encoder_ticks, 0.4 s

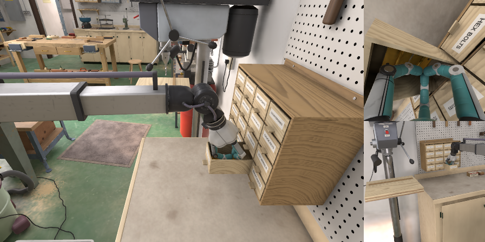R joints 85 187 190 -3 -60 5, 119 -938 174, 0 -50 -87, 0 -87 50, 4, tips 0 -13 132, 8 2 132, -7 5 133. Torso joints 817. Camera -362 -738 606, 85 -3 -52, -2 -100 3
3017,187,190,2015,1365,2110,4,0,-13,132,8,2,132,-7,5,133,817

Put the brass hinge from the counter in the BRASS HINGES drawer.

3017,187,190,2015,1365,2111,12,0,-14,132,12,7,132,-12,8,133,817
